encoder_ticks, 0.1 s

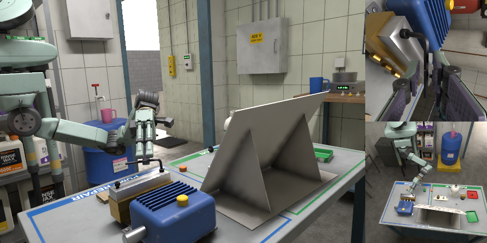R joints -69 62 57 106 88 72 -65, 798 62 137, 57 -65 -50, 31 -39 86, 16. Torso joints 588. Base. Camera 1293 -399 361, -60 77 -20, 79 60 -6
1259,2757,2691,3257,3044,2865,1307,16,588,0,0,2048

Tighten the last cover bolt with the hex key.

1266,2758,2692,3247,3040,2864,1301,16,588,0,0,2048
